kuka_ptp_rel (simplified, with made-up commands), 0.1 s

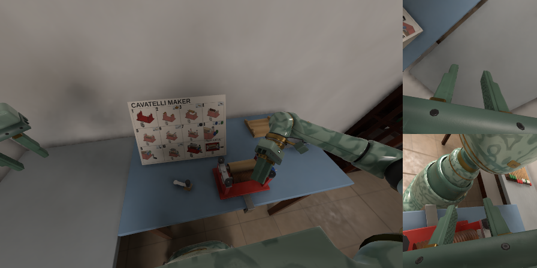R joints 42 62 -51 105 -97 118 162, 292 -236 163, -62 59 -52, 4 68 73, 41. L joints 136 73 -117 120 -113 114 -135, 387 350 318, 0 -1 -100, -62 79 -1, 36. Torso joints 337. Base. Camera 144 -15 591, 66 -13 -74, -19 -98 0

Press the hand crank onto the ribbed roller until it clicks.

R: PTP_REL {A1 4.21, A2 -3.74, A3 -3.27, A4 -0.18, A5 -4.25, A6 3.01, A7 -0.32}
